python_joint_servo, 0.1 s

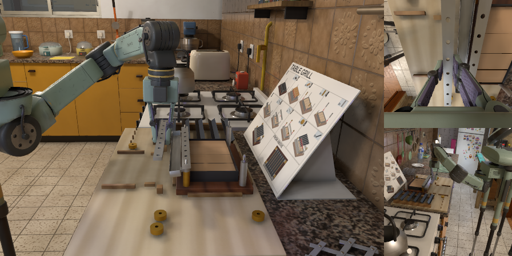R joints -46 113 66 111 -121 -102 31, 604 -110 109, -2 0 -100, 97 -23 -1, 19. Torso joints 579. Base. Camera 481 -860 401, 25 91 -34, 97 -26 1
arm.servo_j([-0.807, 1.967, 1.154, 1.934, -2.116, -1.788, 0.533])
arm.gripper.move(0.019)
torso.move(0.579)
base.move(0.000, 0.000, 0.000)

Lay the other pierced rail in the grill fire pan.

arm.servo_j([-0.690, 1.990, 1.229, 1.705, -2.050, -1.824, 0.655])
arm.gripper.move(0.010)
